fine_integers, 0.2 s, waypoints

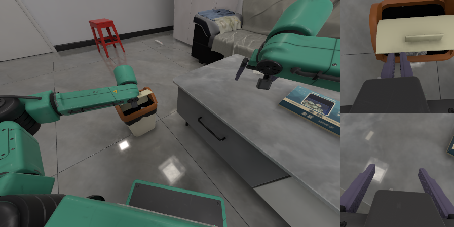R 552 -218 587, 55 -20 -81, -34 -94 0, 80. L 540 318 415, 37 38 -85, 72 -69 0, 9. Camera 129 14 825, 65 12 -75, 17 -98 0
55221,-21760,58717,28464,-5018,9194,8000,53981,31802,41462,-26082,-11079,-7408,920

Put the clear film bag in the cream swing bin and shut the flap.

55233,-21785,58698,28462,-5018,9190,8000,55740,34989,41339,-26075,-11094,-7240,842
